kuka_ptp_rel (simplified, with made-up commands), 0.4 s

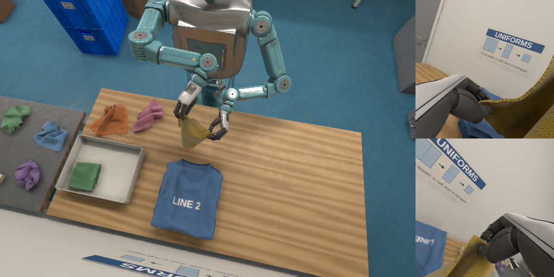R joints 110 0 -92 88 40 -111 104, 566 0 1178, 45 -19 -87, 77 -41 48, 0, tips 15 43 122, 21 56 125, 2 57 126. L joints 36 36 -56 118 -25 -60 140, 557 101 1001, 67 -65 -36, -73 -67 -15, 0, tips 17 -42 123, 22 -56 125, 4 -53 123. Torso joints 326. Base. Camera 950 189 1982, -36 -9 -93, -21 98 -1

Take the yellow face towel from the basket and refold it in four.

R: PTP_REL {A1 -2.37, A2 7.90, A3 -0.55, A4 10.63, A5 -3.00, A6 4.59, A7 1.29}
L: PTP_REL {A1 7.48, A2 7.75, A3 -1.84, A4 4.09, A5 12.97, A6 0.49, A7 -14.22}
